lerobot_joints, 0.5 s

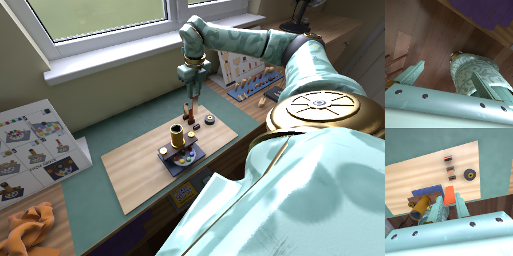R joints 73 81 -63 105 -131 113 2, 426 -458 959, 0 0 -100, -27 -96 0, 27. L joints -19 6 7 122 47 -116 35, 243 297 673, 0 0 -100, 0 -100 0, 110. Torso joints 296. Base. Head -52 49. Camera 130 -62 1328, 40 -52 -76, -79 -61 0
{"right_j1.pos": 73.3, "right_j2.pos": 80.9, "right_j3.pos": -62.6, "right_j4.pos": 105.5, "right_j5.pos": -130.7, "right_j6.pos": 113.4, "right_j7.pos": 1.7, "right_grip.pos": 25, "left_j1.pos": -19.3, "left_j2.pos": 5.6, "left_j3.pos": 7.5, "left_j4.pos": 122.0, "left_j5.pos": 47.0, "left_j6.pos": -115.8, "left_j7.pos": 35.3, "left_grip.pos": 100, "t1.pos": 295.8, "forward.pos": 0.0, "left.pos": 0.0, "turn_left.pos": 0.0, "pan.pos": -52.5, "tilt.pos": 49.4}

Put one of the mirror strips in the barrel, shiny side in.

{"right_j1.pos": 87.1, "right_j2.pos": 70.9, "right_j3.pos": -63.3, "right_j4.pos": 116.4, "right_j5.pos": -136.1, "right_j6.pos": 134.3, "right_j7.pos": 10.6, "right_grip.pos": 17, "left_j1.pos": -19.3, "left_j2.pos": 5.6, "left_j3.pos": 7.5, "left_j4.pos": 122.2, "left_j5.pos": 47.2, "left_j6.pos": -116.1, "left_j7.pos": 35.3, "left_grip.pos": 100, "t1.pos": 294.9, "forward.pos": -0.1, "left.pos": -0.1, "turn_left.pos": 0.0, "pan.pos": -52.4, "tilt.pos": 49.4}
